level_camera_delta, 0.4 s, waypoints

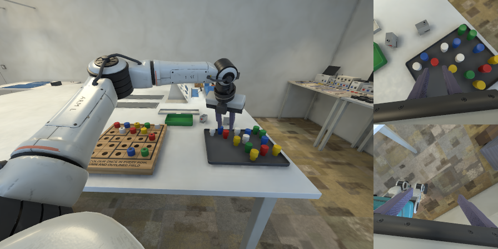R 422 100 -146, 0 100 0, 71 0 -70, 128. L 168 283 529, 23 89 39, 87 -1 -49, 38. Base. Head 45 28. Camera 375, 0 46 89, 100 0 0

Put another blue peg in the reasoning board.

R500500500500500500500 L659505482506519497500
